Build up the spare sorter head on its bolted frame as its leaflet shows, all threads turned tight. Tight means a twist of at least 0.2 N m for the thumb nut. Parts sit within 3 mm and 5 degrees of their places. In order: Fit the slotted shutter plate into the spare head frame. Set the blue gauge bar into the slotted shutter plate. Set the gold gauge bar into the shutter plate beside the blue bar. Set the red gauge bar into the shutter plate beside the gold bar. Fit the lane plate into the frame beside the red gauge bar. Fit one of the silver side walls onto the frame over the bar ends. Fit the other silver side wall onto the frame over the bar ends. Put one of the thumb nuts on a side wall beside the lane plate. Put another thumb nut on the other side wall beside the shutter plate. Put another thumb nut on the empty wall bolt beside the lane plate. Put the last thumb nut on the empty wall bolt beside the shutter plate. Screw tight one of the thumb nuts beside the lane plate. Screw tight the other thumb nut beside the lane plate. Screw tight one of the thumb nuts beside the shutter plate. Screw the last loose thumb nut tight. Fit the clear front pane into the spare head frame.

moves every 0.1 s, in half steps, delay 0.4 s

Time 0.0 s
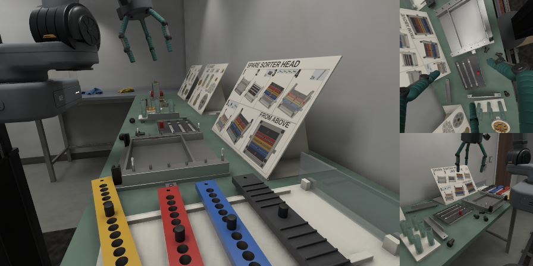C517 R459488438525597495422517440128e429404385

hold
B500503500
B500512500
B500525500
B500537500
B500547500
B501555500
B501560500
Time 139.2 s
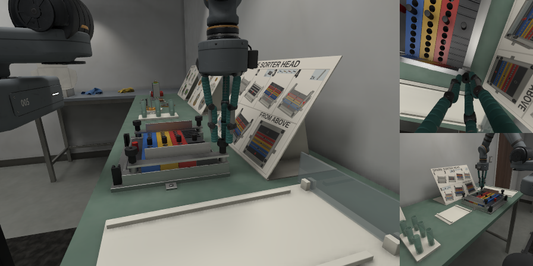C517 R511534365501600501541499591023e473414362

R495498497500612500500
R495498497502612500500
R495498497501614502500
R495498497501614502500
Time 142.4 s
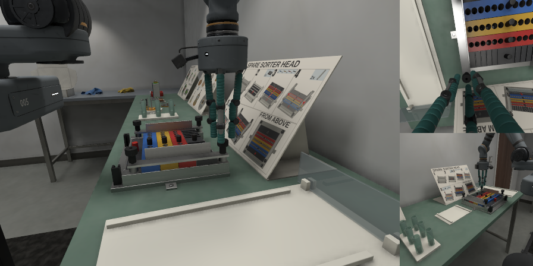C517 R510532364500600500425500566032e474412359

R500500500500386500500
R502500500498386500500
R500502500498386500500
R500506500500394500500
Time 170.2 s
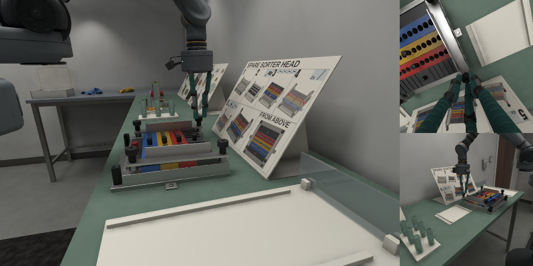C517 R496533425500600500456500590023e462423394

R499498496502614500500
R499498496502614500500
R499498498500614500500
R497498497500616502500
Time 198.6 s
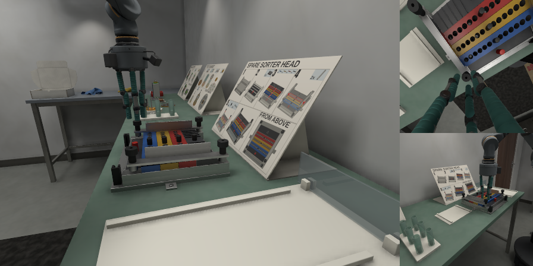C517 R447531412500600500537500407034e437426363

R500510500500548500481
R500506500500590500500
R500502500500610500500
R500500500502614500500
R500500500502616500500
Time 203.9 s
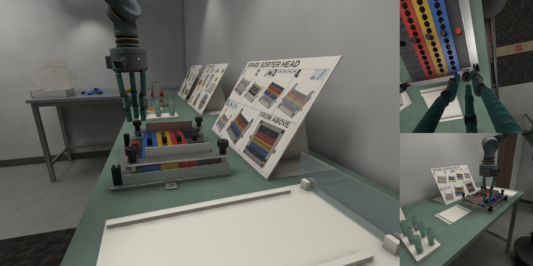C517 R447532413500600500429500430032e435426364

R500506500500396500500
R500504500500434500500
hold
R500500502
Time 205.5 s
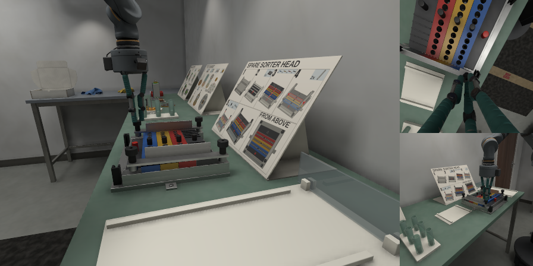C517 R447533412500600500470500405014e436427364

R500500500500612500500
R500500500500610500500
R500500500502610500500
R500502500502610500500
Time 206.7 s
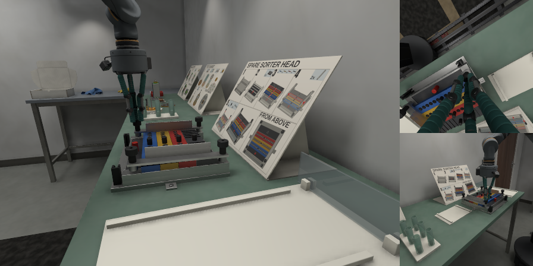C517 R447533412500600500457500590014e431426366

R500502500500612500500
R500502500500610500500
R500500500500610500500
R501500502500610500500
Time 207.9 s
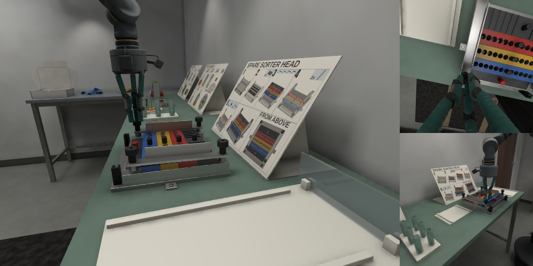C517 R447532412500600500595500469020e426429366

R500500498500390500500
R500500500500390500500
R500500500498390500500
R500500502498390500500
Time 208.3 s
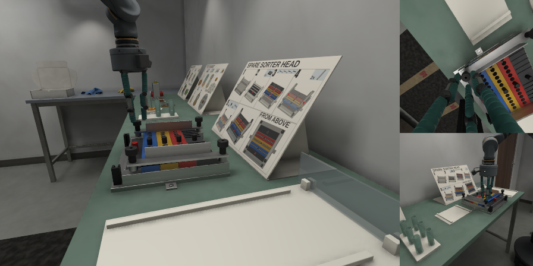C517 R447532412501600500592500538032e427427366

R500500502500390500500
R500500500500390502500
R500500500500390500500
R500500500500390500500
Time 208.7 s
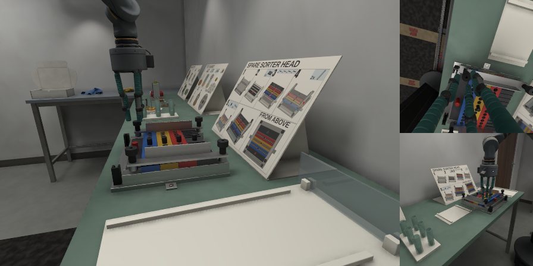C517 R447532412501600500524500597032e429426366

R500500500498388500500
R500500500498388500500
R502500500500390500500
R500500500500390500500
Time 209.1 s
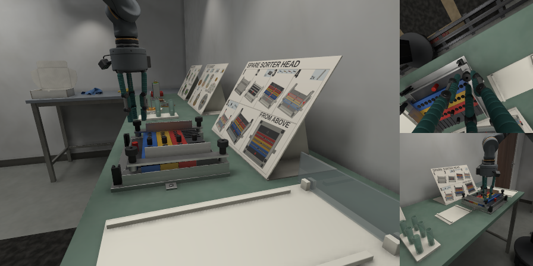C517 R447532412500600500444500583032e431426365

R500500500498390500500
R500500500498390500500
R500500502500390500500
R500500500500390500500
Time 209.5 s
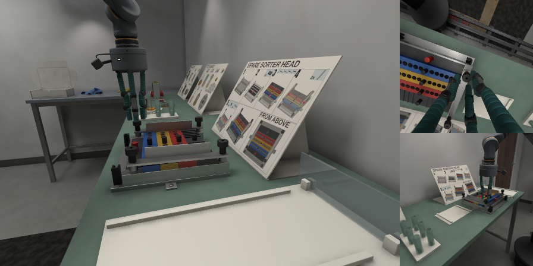C517 R447532412500600500401500514032e433425365

R500500500498390500500
R500500500498390500500
R500500502500390500500
R500500500500388500500
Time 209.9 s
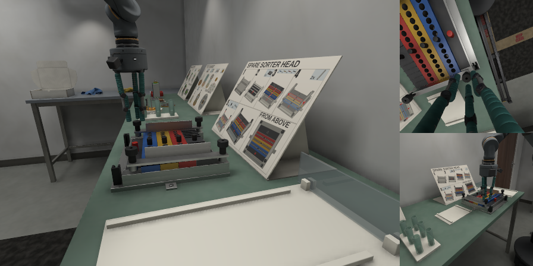C517 R447532412500600500423500436032e435426364

R500504500500388500500
R500506500498398500500
R502504500500436500500
hold
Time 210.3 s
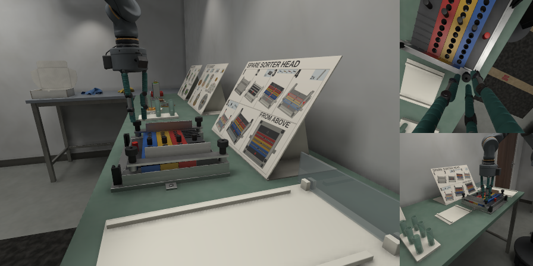C517 R447532412500600500495500400032e437427363

R500500500500498500500
hold
hold
R500502500500546500482
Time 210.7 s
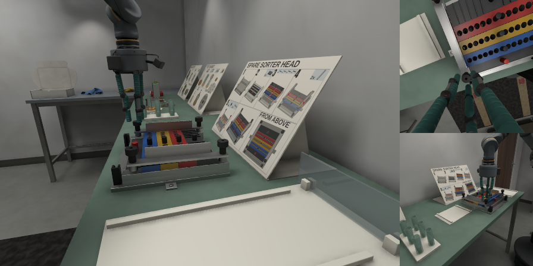C517 R447533412500600500558500419032e438428363

R500504498500592500500
R500502500502610500500
R498500500502612500500
R500500498500612500500
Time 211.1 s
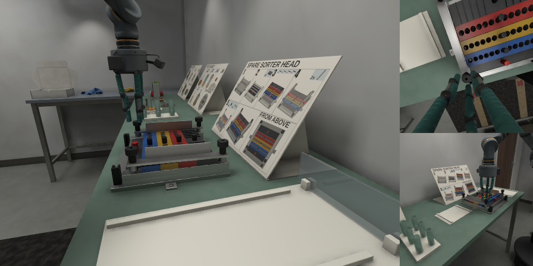C517 R447533413500600500562500421032e438428363

R500500498500612502500
R500500500500610502500
R500500500500610500500
R500500500500610500500
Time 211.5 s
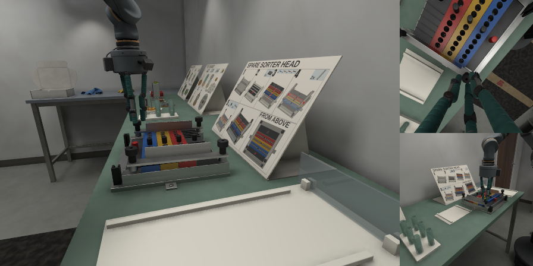C517 R447533412500600500491500400024e437427364

R500500498502612500500
R500500498502612500500
R500500498501612502500
R500500498500612502500
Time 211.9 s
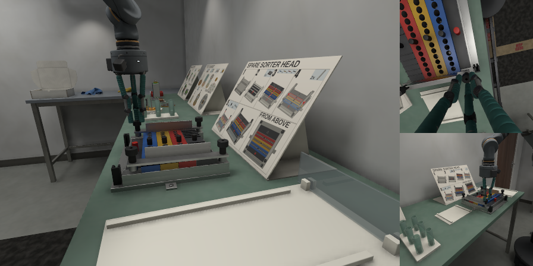C517 R447533412500600500420500440023e435427365

R500500498500612500500
R500500498500610500500
R502500499500610500500
R502500499502612500500
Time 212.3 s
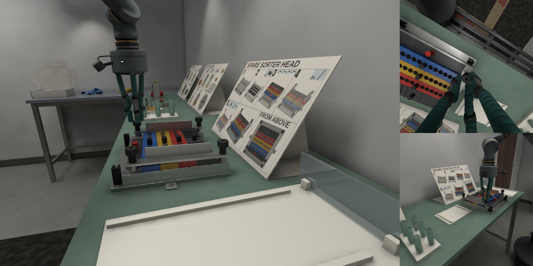C517 R447533412500600500402500519023e434426365

R502498499502612500500
R503498497500612500500
R503498497500612500500
R503498497500610500500
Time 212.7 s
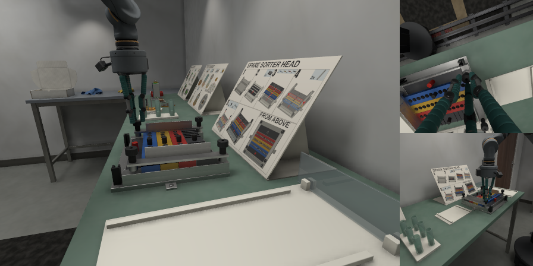C517 R447533413500600500439500579023e432426366

R503498497500610500500
R503498497500610500500
R503498495500612500500
R501498494500612500500
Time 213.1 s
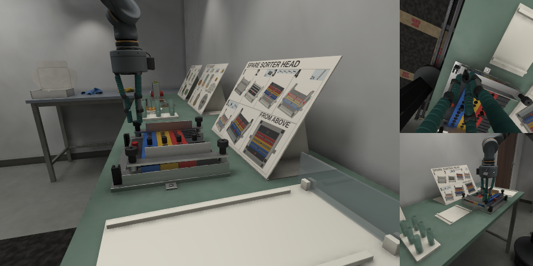C517 R447533413500600500529500596023e430427366

R501498494500612500500
R501498494500612500500
R501498494500594500510
R501494494498516500509
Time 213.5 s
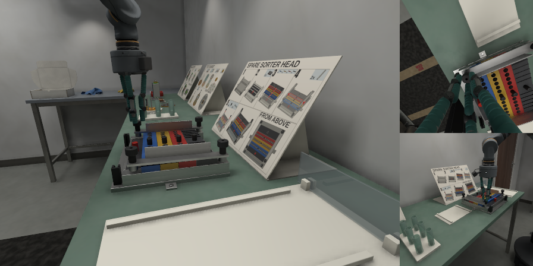C517 R447533413500600500590500543023e428428366

R499490494498434500500
R500494500498394500500
R500500502498386500500
R500500502500384500500
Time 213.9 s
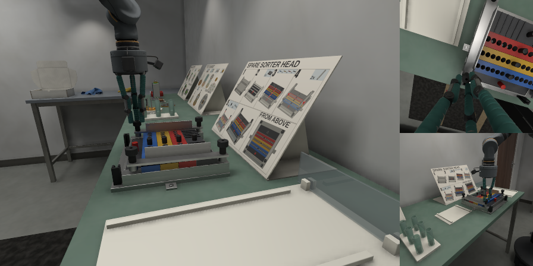C517 R447533413500600501594500466025e426429366

R500500500500386500500
R500500500500386500500
R500500502500384500500
R500500502500386500500
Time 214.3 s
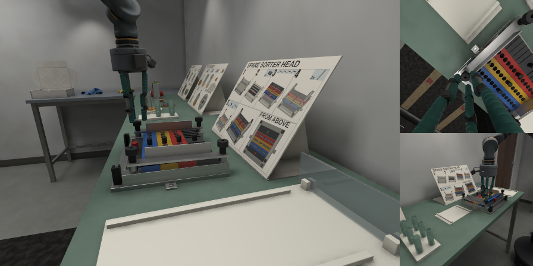C517 R447532412500600499595500530032e427428366

R500500500498386500500
R500500500498386500500
R500500500500386500500
R500500500500386500500
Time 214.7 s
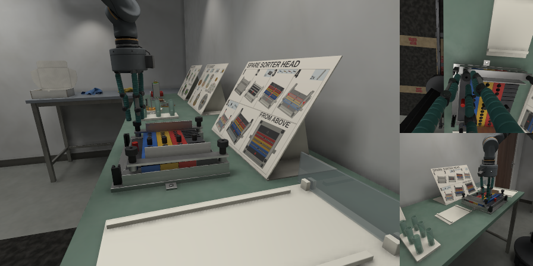C517 R447532412500600500539500592032e429426366

R502500500500386500500
R500500500498386500500
R500500500498386500500
R500500502500386500500
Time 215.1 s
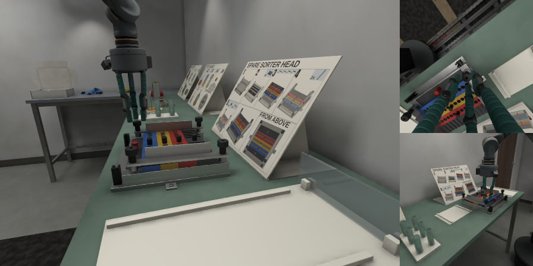C517 R447532412501600500455500589032e431426365

R500500500500386500500
R500500500498386500500
R500500500498386500500
R500500500498386500500
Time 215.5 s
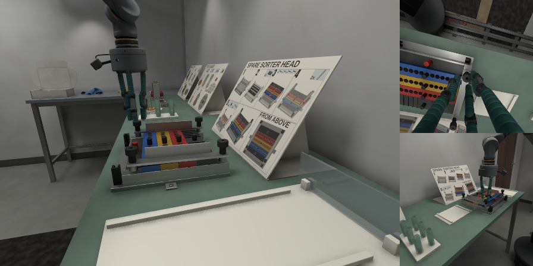C517 R447532412501600500403501524032e433426365

R500500500500386500500
R500500500500386500500
R502500500498386500500
R501500502498386500500
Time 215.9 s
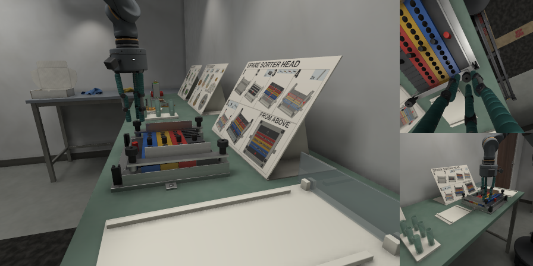C517 R447532412500600500419500442032e435426364

R500500502500386500500
R500502500500386500500
R500506498500394500500
R500514500500434500500
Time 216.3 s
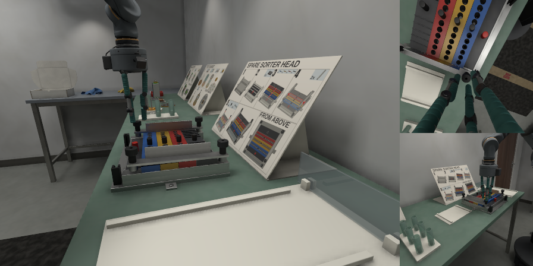C517 R447532412500600500491500400032e437427364

R500518502500476500500
R500514500
hold
R500500500
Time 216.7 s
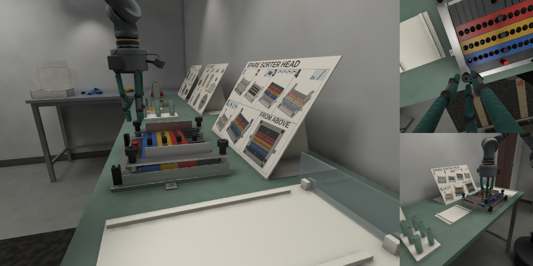C517 R447533412500600500568500427032e438428363

hold
R500500500500508500482
R500500500500550500500
R500500500500594500500
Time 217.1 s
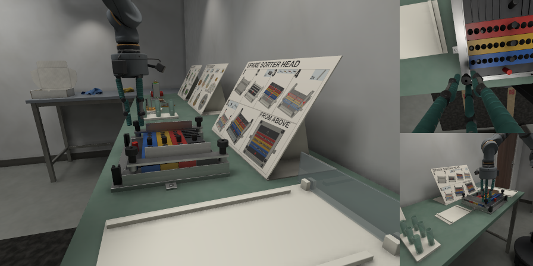C517 R447536412500600500576500435032e439429364

R498500500500614500500
R500500498500618500500
R500500498502618500500
R500500498502618500500
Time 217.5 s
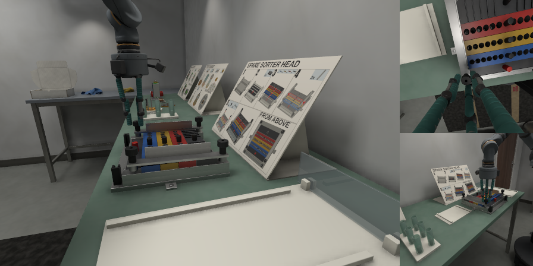C517 R447535412500600500564500423027e438429364

R500500498500620502500
R500498500500620502500
R500498498501620502500
R500498498502618500500
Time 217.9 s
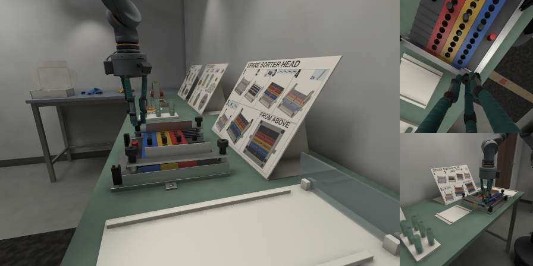C517 R447535412500600500483500401023e437428365

R500498500500618500500
R500498500500618500500
R500498498502618500500
R500498498502620500500
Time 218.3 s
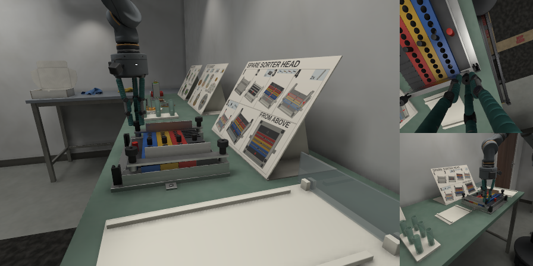C517 R447535412500600500413500452023e436428365

R500498498502618500500
R500498498502618500500
R502498499502620500500
R502498499500620500500
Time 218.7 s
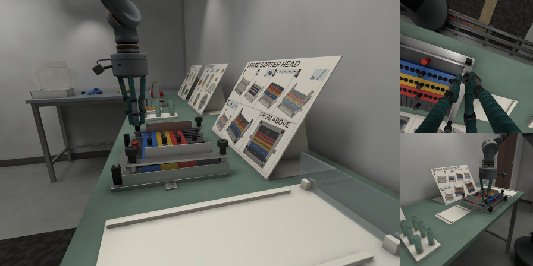C517 R447535413500600500407500538023e434427366

R503498497500618500500
R503498497500620500500
R501498496500620500500
R501498496500616500500
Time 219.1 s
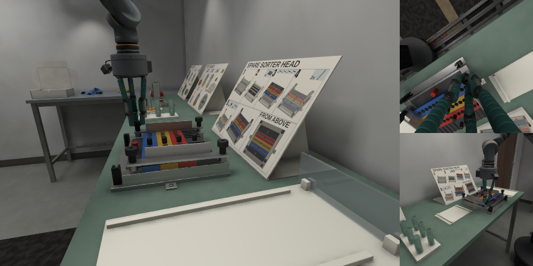C517 R447536413500600500471500596023e432427367

R501498496500592500500
R501498494500564500500
R501498494500536500500
hold
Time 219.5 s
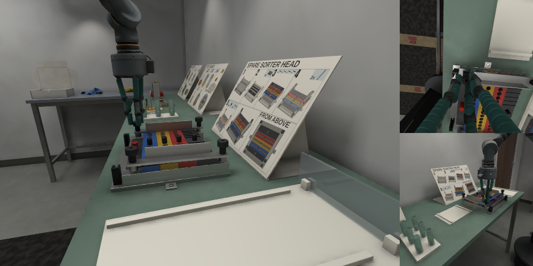C517 R447536413500600500556500583023e430428367

hold
R501498494498540500500
R501498494498580500500
R501498494500596500500
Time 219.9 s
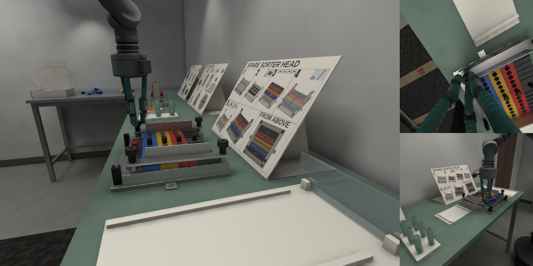C517 R447536413500600501589500546023e429428367

R501498494500592500500
R501498496500558502500
hold
hold
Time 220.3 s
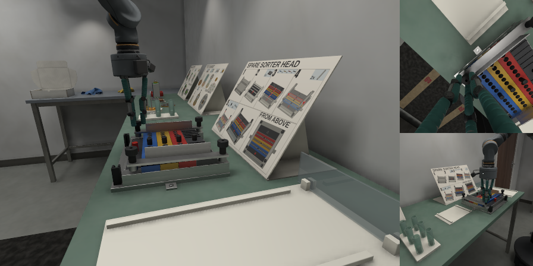C517 R447536413500600500599500516023e428429367

R499498496498526500500
R499498496498546500500
R501498496500534500500
hold
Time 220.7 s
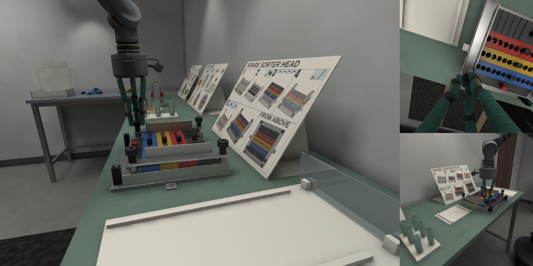C517 R447536413500600500596500473023e427430367

hold
R500500498
hold
hold
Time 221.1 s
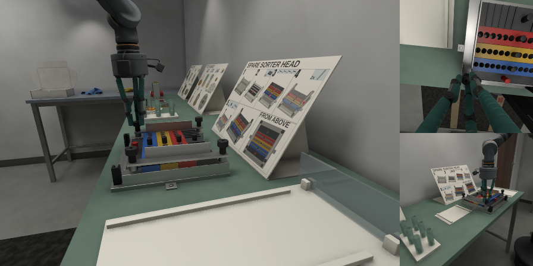C517 R447536413500600500588500453023e426430367

hold
R500500500
hold
hold
hold
R500500500500500500510
R500500500500500500505
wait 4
R500500500500500500507
R500492498
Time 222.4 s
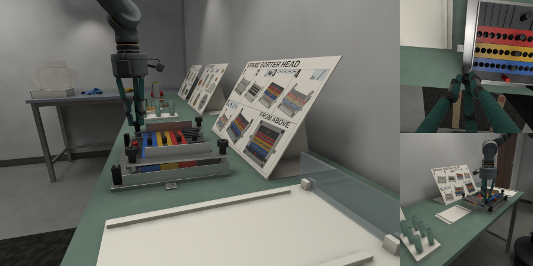C517 R447536413500600500588500452023e426430367

R499478498
R500478498498474500500
R500490500498430500500
R500500500498402500500
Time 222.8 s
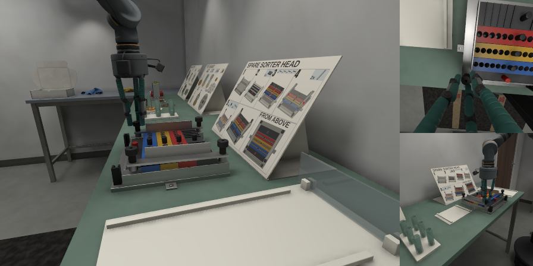C517 R447535413500600500588500452031e426430367

R500500500500396500500
R500498500500394500500
R500500500500394500500
R500500502500394500500
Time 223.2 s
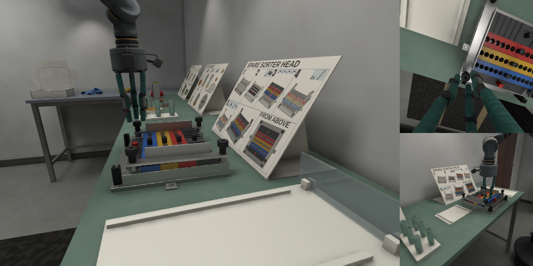C517 R447532412500600500599500484031e426428366

R500500502498396500500
R500502500498396500500
R500506500500396500500
R500510500500424500500
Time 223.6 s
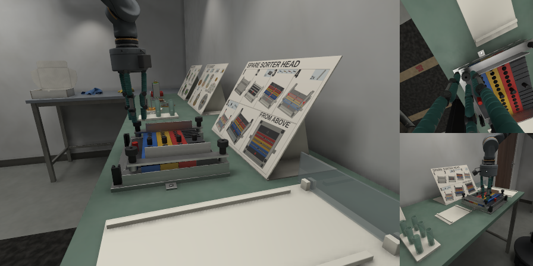C517 R447532412501600500586499551031e428427366

R500516500500464500500
R500516500
hold
hold
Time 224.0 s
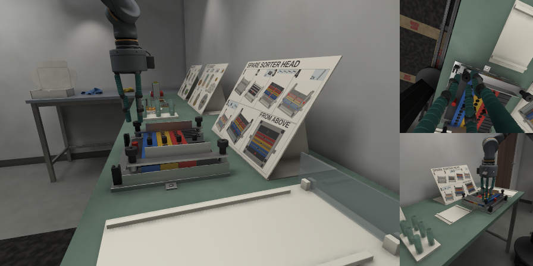C517 R447533413501600500517500599031e430426366

hold
R500500500500506500482
R500500500500538502500
R500500500500572502500
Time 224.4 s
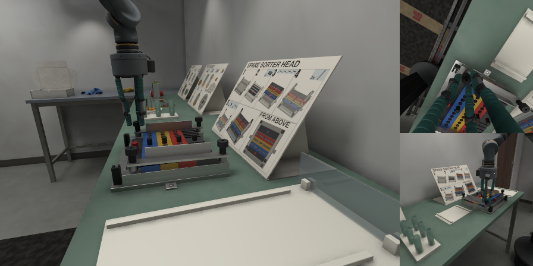C517 R447535413501600500508500600031e431427367

R500500498500588500500
R503500497500584500500
R501500496500554500500
hold
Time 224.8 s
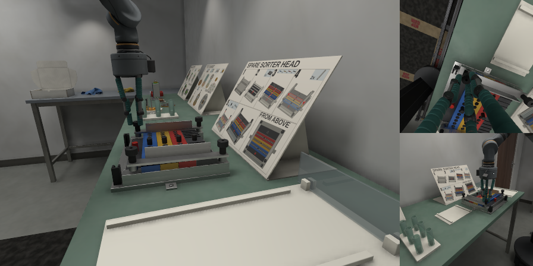C517 R447535413500600500528500596024e431428367

R501500496500504500500
hold
R501500496500506500500
R501500496500526500500
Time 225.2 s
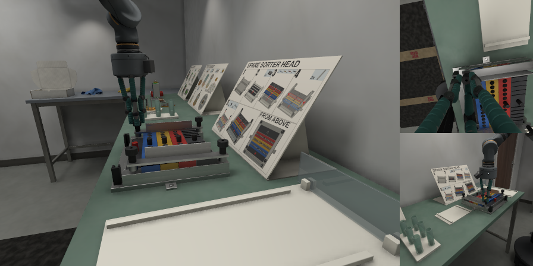C517 R447535413500600500568500573023e429428367

R501500496500544500500
R501500496500534500500
hold
hold
